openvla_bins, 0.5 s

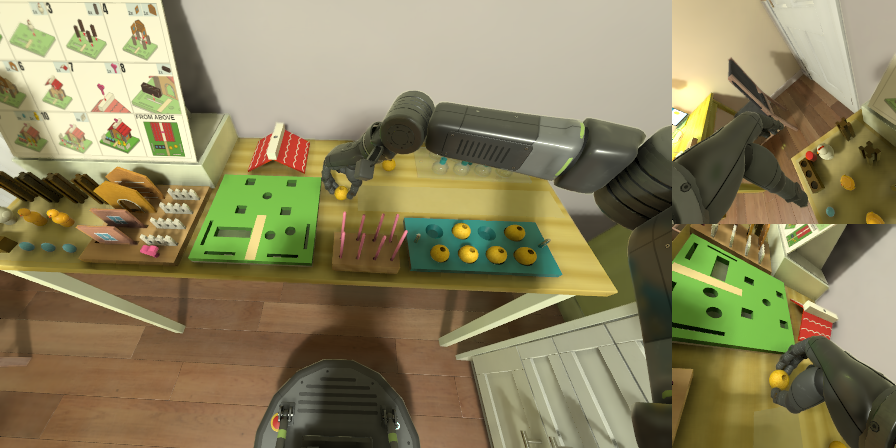R 13 -77 553, 0 57 82, -85 -43 30, 26, tips 15 25 124, 24 67 126, 6 67 125, -10 40 63, -21 39 57. L -711 -61 384, 0 57 82, 99 9 -6, 96, tips 15 12 123, 21 -106 124, 4 -106 125, -13 -107 122, -28 -104 102. Base. Camera 1236, 0 -57 -82

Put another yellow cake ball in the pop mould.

167 128 92 128 128 128 29 128 128 128 128 128 128 128 128 128 128 128 128 127 129 127 128 128 128 128 128 128 255 128 128 128 128 128 128 128 128 128 128 128 128 128 128 128 128 128 128
